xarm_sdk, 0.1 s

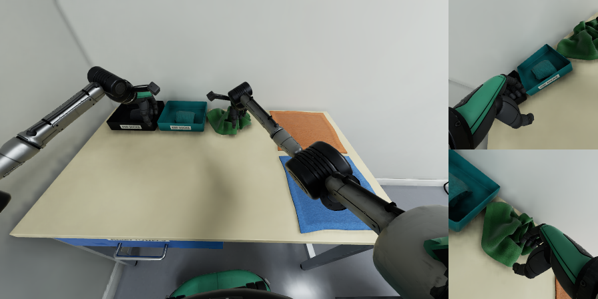R 714 -147 869, 0 -1 -100, 97 -24 1, 50, tips 15 14 124, 21 79 126, 4 80 125, -13 80 122, -27 82 109. L 668 189 956, 6 0 -100, -99 14 -6, 50, tips 15 -14 125, 21 -79 125, 4 -79 125, -12 -80 121, -27 -82 110. Base. Head -8 42. Camera 123 -11 1329, 67 -10 -73, -14 -99 1
right.set_servo_cartesian([713.7, -146.5, 868.7, 179.7, 0.3, 76.2])
right.set_gripper_position(444)
right.move_thumb(14.9, 14.3, 124.3)
right.move_index(21.2, 79.4, 125.8)
right.move_middle(3.9, 79.6, 125.4)
right.move_ring(-12.9, 79.5, 121.6)
right.move_little(-27.2, 81.9, 109.3)
left.set_servo_cartesian([668.0, 188.5, 955.6, -176.3, 0.6, -98.3])
left.set_gripper_position(442)
left.move_thumb(14.8, -14.3, 124.6)
left.move_index(21.2, -79.3, 125.2)
left.move_middle(4.1, -79.1, 125.1)
left.move_ring(-12.3, -80.2, 121.2)
left.move_little(-27.1, -81.9, 109.6)
base.move(0.0, 0.0, 0.0)
head.move(-7.9, 42.0)

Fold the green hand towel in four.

right.set_servo_cartesian([715.7, -147.2, 865.0, 179.0, 0.5, 75.2])
right.set_gripper_position(447)
right.move_thumb(15.1, 14.0, 124.3)
right.move_index(21.2, 79.5, 125.8)
right.move_ring(-12.9, 79.7, 121.6)
right.move_little(-27.3, 82.0, 109.3)
left.set_servo_cartesian([667.8, 188.3, 955.8, -176.3, 0.6, -98.3])
left.set_gripper_position(446)
left.move_thumb(14.9, -14.0, 124.6)
left.move_index(21.4, -78.7, 125.3)
left.move_middle(4.1, -79.3, 125.2)
left.move_ring(-12.3, -79.7, 121.2)
left.move_little(-27.0, -81.7, 109.6)
base.move(0.2, 0.1, 0.0)
